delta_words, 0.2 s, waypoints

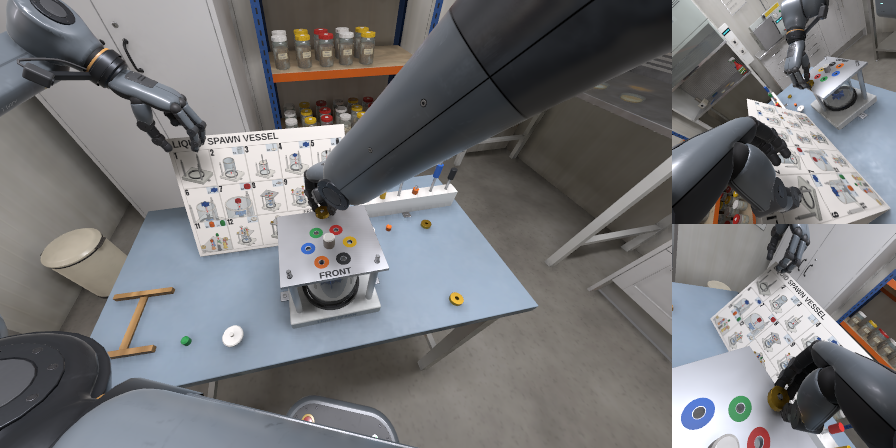R -28 345 350, -4 100 2, -59 -4 81, 9, tips 3 34 121, 25 61 125, 6 58 123, -14 42 57. L -330 260 460, 0 100 -1, -99 0 -16, 40, tips 16 -18 123, 26 -75 125, 6 -75 125, -13 -40 67. Base. Head 10 48. Camera 539, 0 75 67, 100 0 0

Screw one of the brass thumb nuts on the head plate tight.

R left 3 up 3 near 6 tipaway 1 cw 9 tipright 1 close 9t517529488i498481492m500489495r500499501 L left 2 up 2 near 4 tipaway 0 open 1t500501500i500500500m500500500r500500500 B500500500 E498501
